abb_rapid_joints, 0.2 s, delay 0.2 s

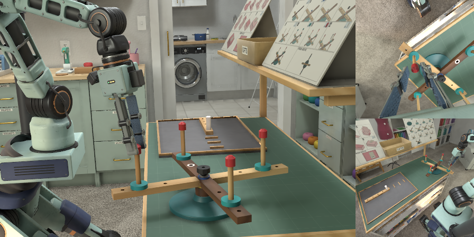R joints -59 -32 -95 106 -32 63 -6, 302 -372 932, 16 -7 -98, 37 93 0, 35. Torso joints 201. Base. Camera 336 -1324 1204, 7 97 -22, 100 -8 -4
MoveAbsJ [-58.5,-31.5,-95.3,106.5,-31.9,63.2,-5.6], vmax, fine, tool0;
g_MoveTo 35.5;
Set_torso [200.9];
Set_base [0.0,0.0,0.0];

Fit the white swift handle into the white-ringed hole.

MoveAbsJ [-57.8,-30.0,-91.3,100.9,-29.1,70.2,-8.5], vmax, fine, tool0;
Set_base [0.0,-0.1,0.0];
